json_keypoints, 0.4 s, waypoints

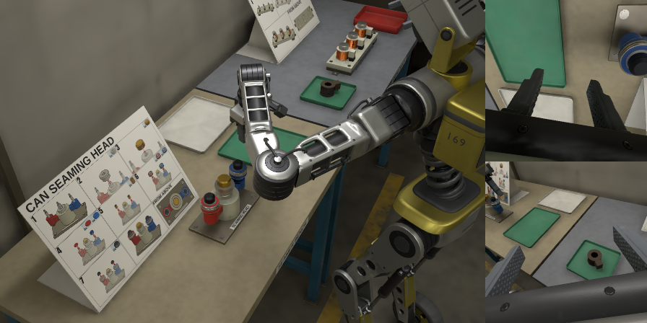R 373 -266 323, 50 80 -34, 86 -50 9, 110. L 369 340 172, 21 -16 -96, -11 98 -19, 55. Base. Camera -478 1060 1004, 59 -48 -65, -64 -77 -1
{"right": {"points": [313.5, -361.4, 364.1, 317.3, -233.4, 317.0, 429.3, -298.3, 328.9]}, "left": {"points": [344.2, 359.7, 287.3, 365.1, 376.7, 164.6, 373.2, 303.9, 178.5]}, "base": [0.0, 0.0, 0.000]}

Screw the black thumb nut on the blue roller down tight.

{"right": {"points": [313.7, -361.4, 364.0, 317.5, -233.3, 316.9, 429.5, -298.2, 328.8]}, "left": {"points": [350.8, 300.1, 286.2, 393.1, 312.9, 167.1, 413.7, 237.2, 195.5]}, "base": [-0.2, 0.0, 0.000]}
